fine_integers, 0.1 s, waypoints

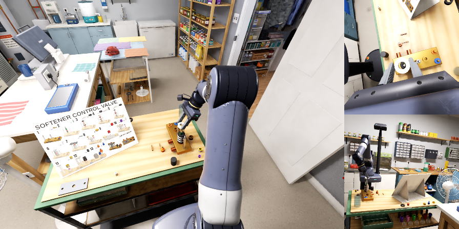R 522 -53 200, -4 47 -88, 100 7 -1, 41. Base. Camera 22 132 759, 71 -19 -68, -25 -97 0
52166,-5259,20018,-18765,-20009,-4597,4061,0,0,0

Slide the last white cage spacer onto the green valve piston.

52309,-5503,19018,-18808,-19934,-4668,3081,-32,21,2
